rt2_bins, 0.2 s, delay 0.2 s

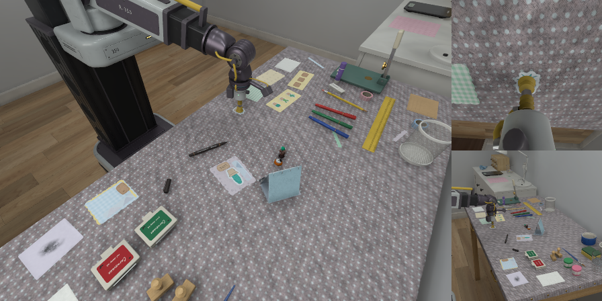R 583 111 2, 3 0 -100, 36 -93 1, 0. Camera 933 -381 490, -42 50 -76, 77 64 0

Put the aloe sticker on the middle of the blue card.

0 128 123 143 130 113 128 255
